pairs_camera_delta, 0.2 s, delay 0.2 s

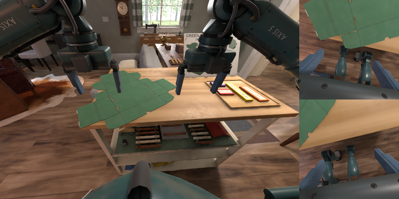R 154 -32 329, 0 77 64, 100 -4 5, 110. L -160 -34 322, 0 77 64, 100 -4 5, 110. Base. Camera 1203, 0 -77 -64

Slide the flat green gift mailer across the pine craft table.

R: position x=-7 y=-7 z=+18 rotation rx=+1.8 ry=-0.5 rz=-0.1 grip=-40 | L: position x=-2 y=+4 z=+7 rotation rx=+2.0 ry=-0.5 rz=-0.1 grip=-40
